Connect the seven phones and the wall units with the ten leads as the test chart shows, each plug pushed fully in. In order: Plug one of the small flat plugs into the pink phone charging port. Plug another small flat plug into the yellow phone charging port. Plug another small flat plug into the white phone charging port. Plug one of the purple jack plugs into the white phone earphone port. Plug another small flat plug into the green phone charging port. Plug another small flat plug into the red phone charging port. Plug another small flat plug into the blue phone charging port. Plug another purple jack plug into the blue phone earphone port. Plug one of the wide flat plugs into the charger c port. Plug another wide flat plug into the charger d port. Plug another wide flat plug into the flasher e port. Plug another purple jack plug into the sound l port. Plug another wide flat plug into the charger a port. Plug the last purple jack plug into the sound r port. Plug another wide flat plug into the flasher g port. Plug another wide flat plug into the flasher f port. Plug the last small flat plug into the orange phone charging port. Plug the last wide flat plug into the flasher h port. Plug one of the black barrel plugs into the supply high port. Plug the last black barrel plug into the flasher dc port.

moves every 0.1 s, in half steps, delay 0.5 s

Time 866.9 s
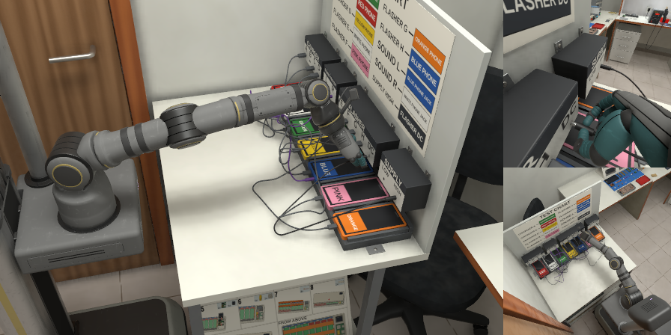C541 R566709500552579533520526405000t514529591i516546592m506537553e462667480

hold
hold
hold
R501496502t503514492i502486490
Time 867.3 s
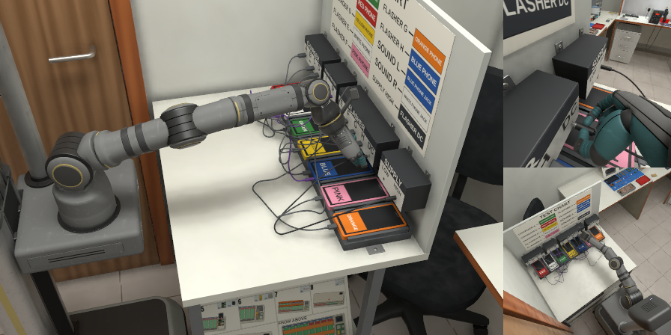C541 R567708500552579533520526405000t514529590i517546592m506537553e462668481

Rt504517490i503483487
R502496504t504518489
R505498502i504482487
R508500503
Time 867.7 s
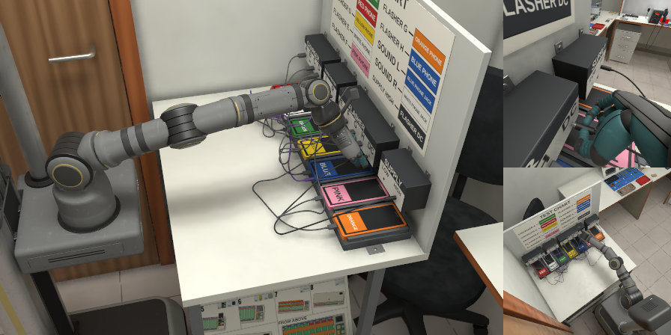C541 R567708500552579533520526405000t514529591i517546592m506537553e462668481

R509500505501500497500t504518489
R509500505502500495500i504482486
R511500504501500493500
R512498503501500493500
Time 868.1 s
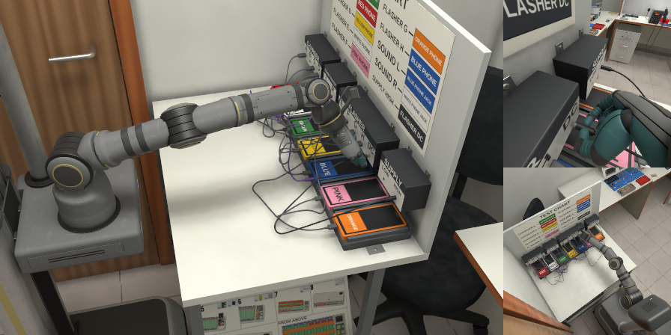C541 R567708500552579533520526405000t514530590i516546592m506537553e462668481

R512498503502500495500
hold
hold
hold
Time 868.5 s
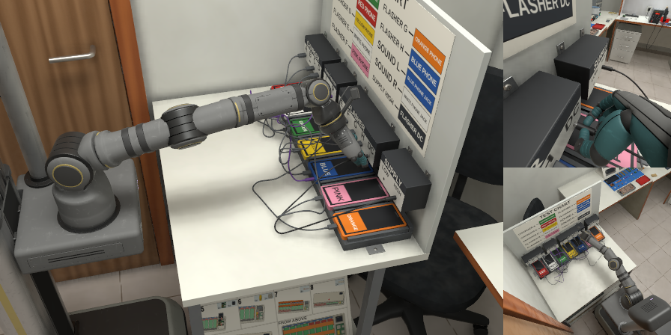C541 R567708500553578533520526406000t513530590i515546592m506537553e462669482

R503498503499500498500
hold
R504498505501500497500
R506498504500502496500
